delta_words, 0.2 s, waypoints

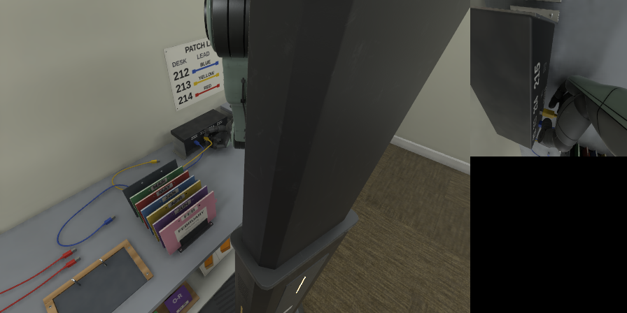R -151 681 868, -95 3 -32, 2 100 3, 15, tips 22 32 129, 23 79 130, 8 54 83, -13 48 75. Base. Camera 1552, 0 67 74, 100 0 0

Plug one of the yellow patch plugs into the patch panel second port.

R right 2 down 1 near 3 tipnear 3 tipright 3 close 3t500502500i500499500m500499506r500500503 B500500500
